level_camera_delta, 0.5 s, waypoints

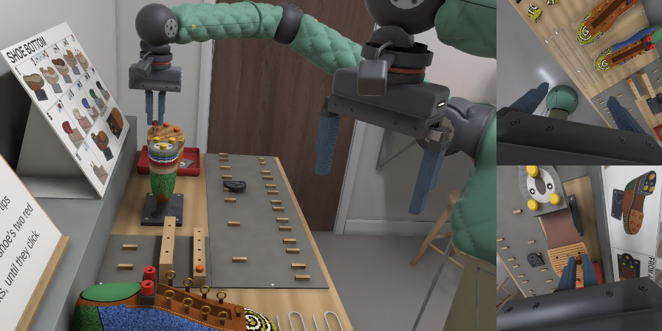R -183 328 981, 0 100 0, -99 0 -11, 13. L 158 206 461, 0 100 0, -74 0 68, 110. Camera 524, 4 40 92, 100 -10 0

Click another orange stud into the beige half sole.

R499509499500500500487 L499500500500500500500
